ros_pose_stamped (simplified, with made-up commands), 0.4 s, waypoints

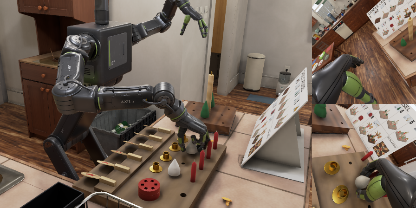R 567 -309 53, 1 0 -100, 82 57 1, 37, tips 15 19 125, 23 71 126, 6 72 125, -10 40 66, -22 39 59. L 340 339 321, 0 0 -100, -100 0 0, 96, tips 15 12 123, 21 -106 124, 4 -106 125, -13 -107 122, -28 -104 102. Base. Camera 813 -1186 563, -37 85 -37, 91 41 3
right_pose: {position: {x: 0.5666, y: -0.3094, z: 0.0533}, orientation: {x: 0.464, y: 0.886, z: 0.003, w: 0.002}}
right_gripper: {position: 0.0374}
right_thumb: {thumb_x: 0.0149, thumb_y: 0.0192, thumb_z: 0.1246}
right_index: {index_x: 0.0233, index_y: 0.0713, index_z: 0.1256}
right_middle: {middle_x: 0.0062, middle_y: 0.0718, middle_z: 0.1253}
right_ring: {ring_x: -0.0100, ring_y: 0.0404, ring_z: 0.0660}
right_little: {little_x: -0.0215, little_y: 0.0394, little_z: 0.0593}
left_pose: {position: {x: 0.3403, y: 0.3392, z: 0.3210}, orientation: {x: 0.708, y: -0.707, z: -0.001, w: 0.001}}
left_gripper: {position: 0.0960}
left_thumb: {thumb_x: 0.0150, thumb_y: 0.0120, thumb_z: 0.1231}
left_index: {index_x: 0.0211, index_y: -0.1057, index_z: 0.1242}
left_middle: {middle_x: 0.0040, middle_y: -0.1062, middle_z: 0.1253}
left_ring: {ring_x: -0.0125, ring_y: -0.1069, ring_z: 0.1215}
left_little: {little_x: -0.0281, little_y: -0.1044, little_z: 0.1022}
base: {forward: 0.0000, left: 0.0000, turn_left: 0.000}

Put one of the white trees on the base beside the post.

right_pose: {position: {x: 0.5664, y: -0.3089, z: 0.0533}, orientation: {x: 0.464, y: 0.886, z: 0.004, w: 0.002}}
right_gripper: {position: 0.0161}
right_thumb: {thumb_x: 0.0148, thumb_y: 0.0217, thumb_z: 0.1237}
right_index: {index_x: 0.0234, index_y: 0.0677, index_z: 0.1257}
right_middle: {middle_x: 0.0062, middle_y: 0.0668, middle_z: 0.1254}
right_ring: {ring_x: -0.0100, ring_y: 0.0404, ring_z: 0.0661}
right_little: {little_x: -0.0213, little_y: 0.0394, little_z: 0.0594}
left_pose: {position: {x: 0.3401, y: 0.3395, z: 0.3209}, orientation: {x: 0.708, y: -0.707, z: -0.001, w: 0.001}}
